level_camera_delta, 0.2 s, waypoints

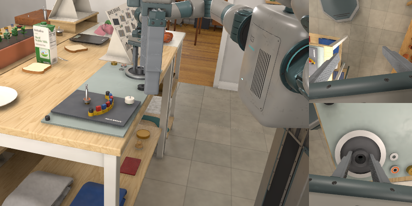R -31 531 1399, 0 100 0, -87 0 50, 49. L 4 212 546, 0 100 0, 9 0 -100, 128. Base. Camera 565, 3 45 89, 100 -7 0

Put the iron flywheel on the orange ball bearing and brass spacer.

R490469482500500500490 L500500500500500500500 B500500500
